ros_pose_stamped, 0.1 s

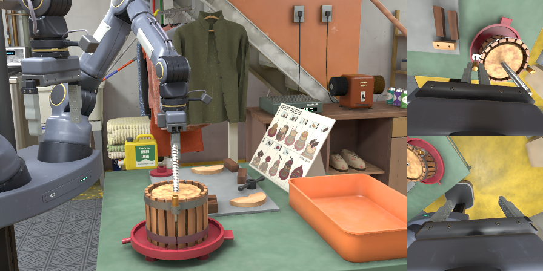R 380 -301 1154, 0 0 -100, 0 -100 0, 110. L 451 87 998, 0 0 -100, 50 -87 0, 14. Base. Camera 930 -1017 1314, -33 92 -22, 94 34 -2
right_pose: {position: {x: 0.3801, y: -0.3009, z: 1.1540}, orientation: {x: -1.000, y: 0.000, z: 0.001, w: 0.000}}
right_gripper: {position: 0.1100}
left_pose: {position: {x: 0.4510, y: 0.0872, z: 0.9985}, orientation: {x: -0.967, y: -0.256, z: -0.001, w: 0.002}}
left_gripper: {position: 0.0139}
base: {forward: 0.0000, left: 0.0000, turn_left: 0.000}

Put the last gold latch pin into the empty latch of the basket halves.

left_pose: {position: {x: 0.4519, y: 0.0868, z: 0.9939}, orientation: {x: -0.967, y: -0.256, z: -0.002, w: 0.002}}
left_gripper: {position: 0.0000}
base: {forward: -0.0001, left: -0.0002, turn_left: 0.000}
